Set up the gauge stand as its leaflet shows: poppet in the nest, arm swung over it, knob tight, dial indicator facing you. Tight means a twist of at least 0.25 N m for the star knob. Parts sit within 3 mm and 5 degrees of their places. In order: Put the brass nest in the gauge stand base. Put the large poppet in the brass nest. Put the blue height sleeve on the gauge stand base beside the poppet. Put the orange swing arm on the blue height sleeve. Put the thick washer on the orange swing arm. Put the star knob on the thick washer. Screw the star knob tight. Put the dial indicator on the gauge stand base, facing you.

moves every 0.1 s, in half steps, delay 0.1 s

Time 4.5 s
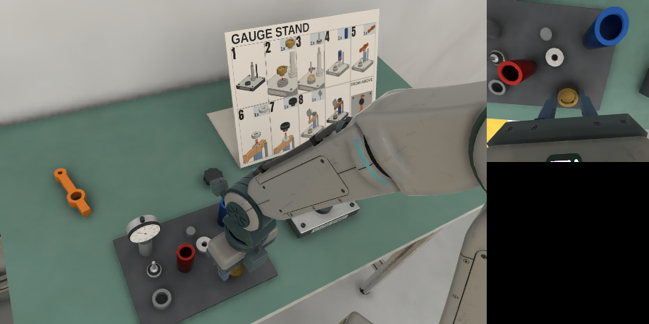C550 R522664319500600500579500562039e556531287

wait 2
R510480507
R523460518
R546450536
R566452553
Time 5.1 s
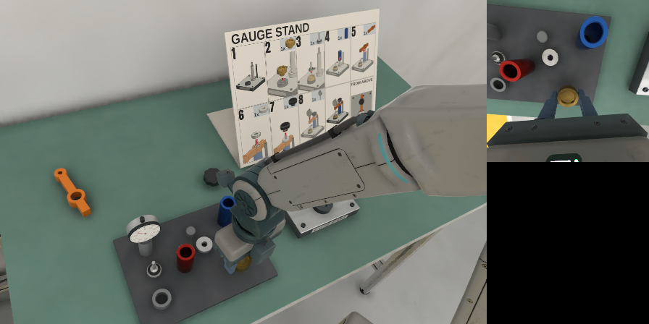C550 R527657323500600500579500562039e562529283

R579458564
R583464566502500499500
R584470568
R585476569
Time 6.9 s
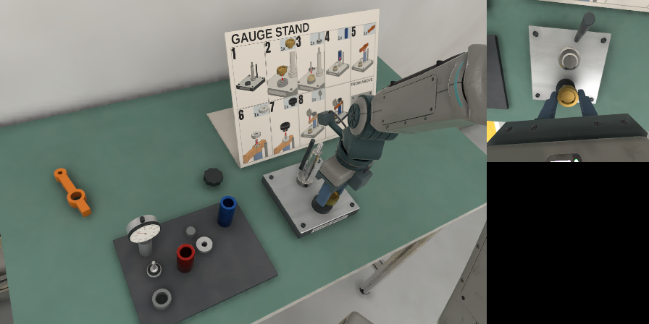C550 R569655357500600500579500562039e572532297

R495506496
R495508496
R496508501
R497508502
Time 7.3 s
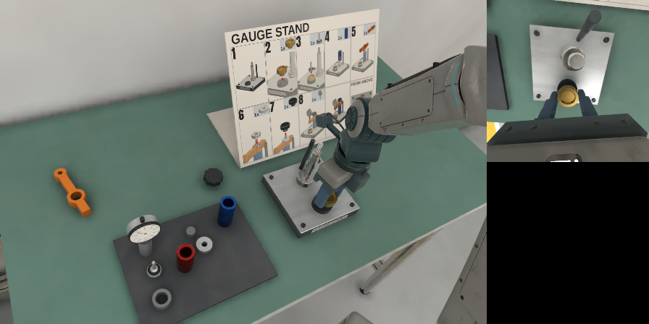C550 R568656357500600500579500562039e572532298

R498510501
R500510500
R500510500
R500510500
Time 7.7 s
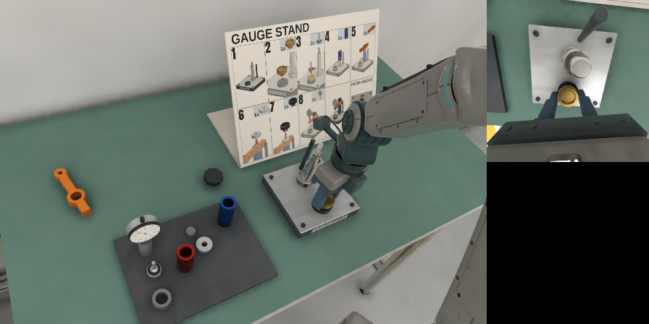C550 R567658357500600500579500562039e571533300

R500506500
R502502499
hold
hold
R500502500500500500514
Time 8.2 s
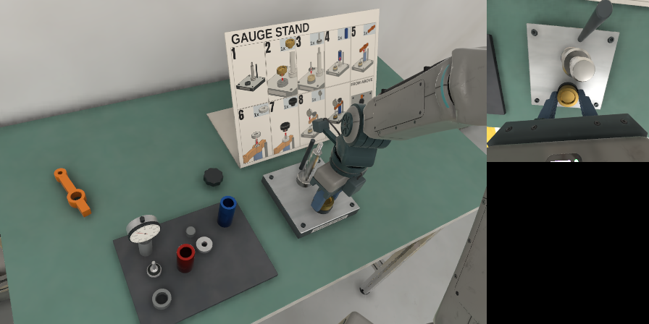C550 R567659357500600500579500562039e571534300

hold
R500500500
hold
hold
hold
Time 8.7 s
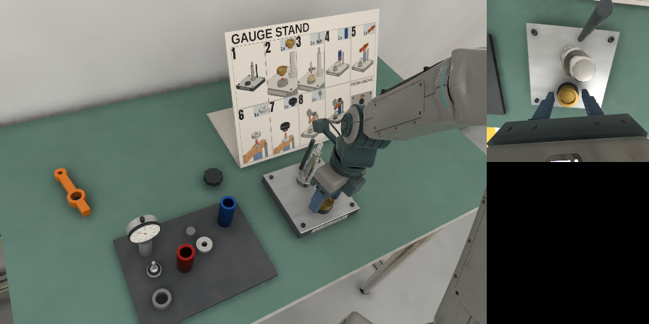C550 R567659357500600500579500562053e571534301

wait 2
R496476495500496500500
R489454488499488498477
R465448466499468498500
R442458444498446497500
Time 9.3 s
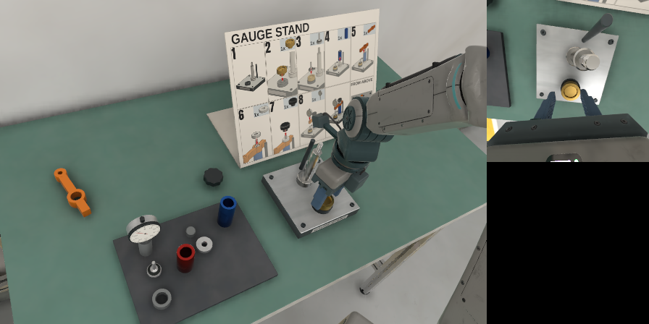C550 R564652353500600500571500571030e572531293

R431466432498432497500
R428474431496426495500
R430480437496424495500
R432484443499424496500
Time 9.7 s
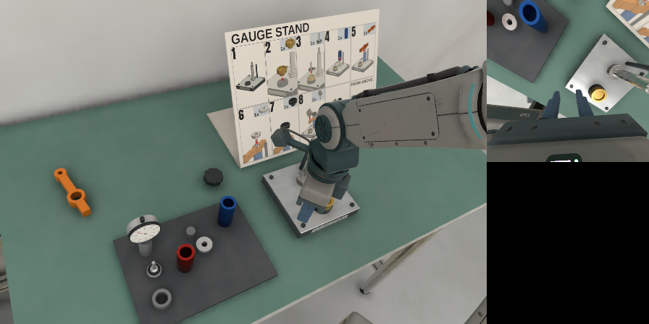C550 R549646339504600499524500597030e571527281

R432488448499424496500
R432492451499424496500
R430494455499424496500
R428496458501424494500
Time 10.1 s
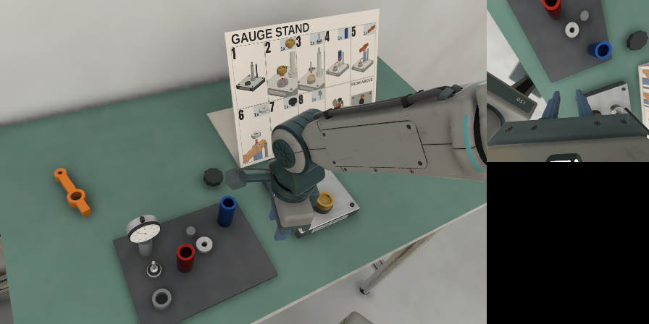C550 R535644328508600503467500594030e570526275

R426498462502424496500
R424502466503424498500
R422504468503424498500
R417504471503424498500
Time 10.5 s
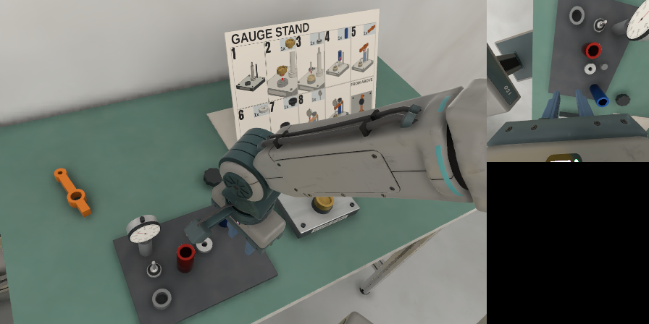C550 R518644321507599509421500561030e566527276

R414508476504424499500
R409512480504426499500
R405516485504428499500
R404518491506434501500e456520545
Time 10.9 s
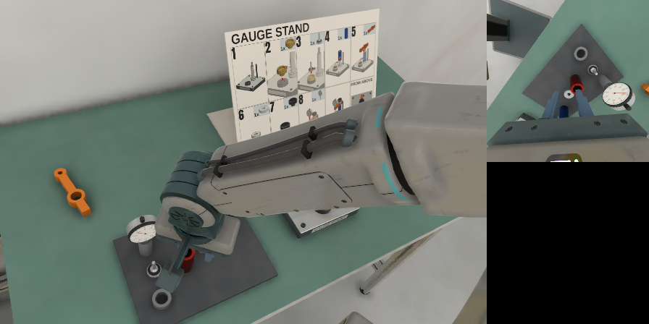C550 R499646316502599515400501509030e557530282

R420518496504450502500
R444516501503470500500
R471510501501486502500
R490504500
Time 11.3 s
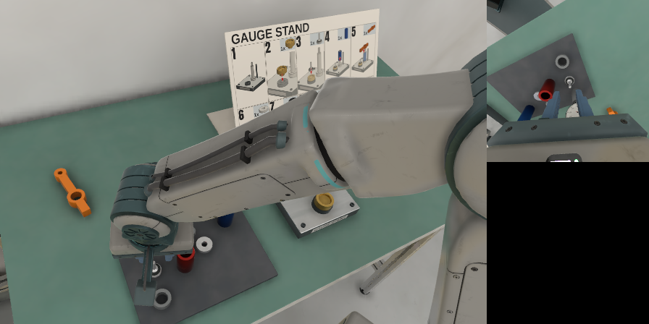C550 R485650316497599517402500482030e550533289

hold
hold
R500516503500492500494
R499532506500486500500
